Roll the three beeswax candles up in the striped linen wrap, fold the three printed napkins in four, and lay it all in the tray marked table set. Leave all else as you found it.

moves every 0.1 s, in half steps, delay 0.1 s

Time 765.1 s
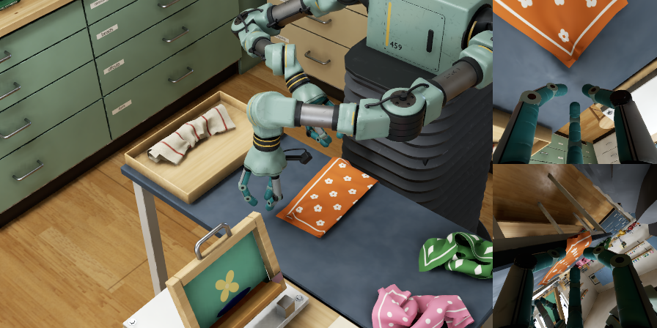C542 R536821632546556431550419468032t500476646i521512647m479512647e488803738 L493815571493599486555492417027t500522647i519489647m481489647e568757574

R505504504496502500500 L545462498510500513500t500504500i504498500m496498500
R506506506492504502500 L563448497515500519500
R505506504492504502500 L571446497516498521500
R503506505492504502500 L575450499519498521500
R502506503492504502500 L576458501518498520500
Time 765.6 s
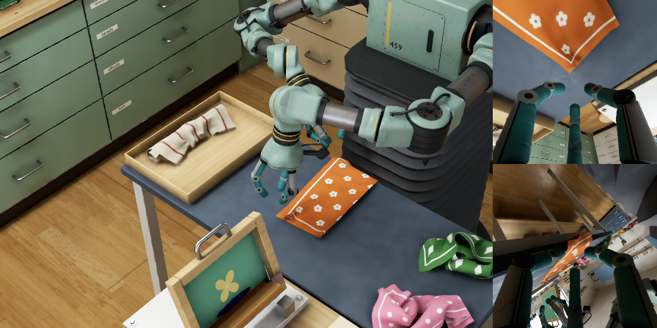C542 R536822633544553428550419470036t500474646i522513647m477513647e489803741 L502808571483598493556504417035t500525647i522487647m478487647e579757563

R502508503490504503500 L577468503518500520500
R502508503t500497500i503502500m498501500 L580476503519500521500t500503500i502499500m497498500
R504504503494502501500 L584486503522500522500
L592494504523502524500
R504500500497502502500 L599500504524502523500
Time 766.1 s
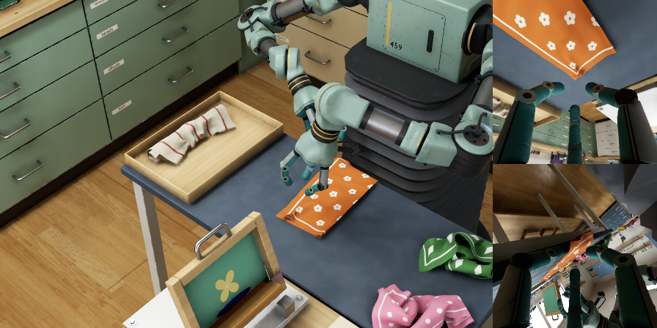C542 R536823633542550424550418474041t500472646i525514647m476514647e492804744 L517802572468595505554523419040t500528647i524486647m475486647e599762550

R503504501495502503500 L603504504525504525500
R504504500495502503500 L609506506525504525500
R503506501493502504500 L612508508525504525500
R504504500493504504500 L613510510525504525500
R504506500493504504500 L611510514525504525500
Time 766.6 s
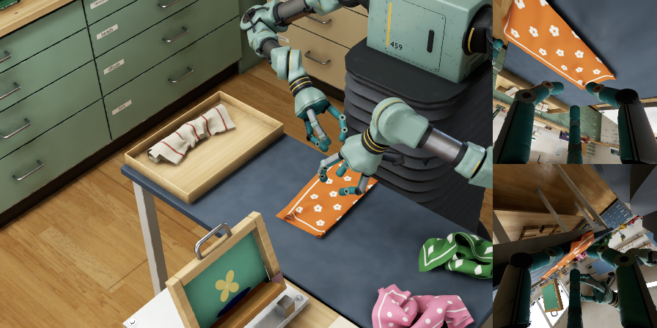C542 R536825633540548422551418476042t500471646i525514647m475514647e494805746 L537803574452585521546545424041t500528647i524486647m475485647e626776545

R504504500493504504500 L607512518525504525500
R503506501495504503500 L600514522525504525500
R503504501495504503500 L589516528525504525500
R503506501495504503500t500499500m499501500 L578516532525504525500t500502500i502499500
R504504500493504504500 L568520540523502524500
